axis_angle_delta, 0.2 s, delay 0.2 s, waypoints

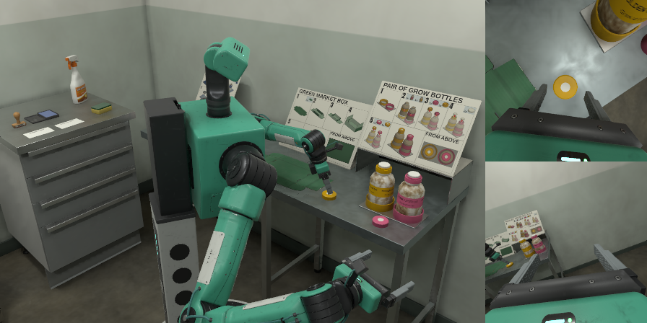R 273 -616 266, 94 32 -7, 31 -94 -12, 110. L 516 125 53, 31 -9 -95, -27 -96 0, 76. Base. Camera -286 -1327 968, 27 86 -44, 95 -31 -2

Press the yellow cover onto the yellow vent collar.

right position: 0.0 0.0 0.0; rotation: -0.69 -0.71 -0.10 0.1
left position: 0.1 0.0 -0.3
base: 0.0 0.0 0.0
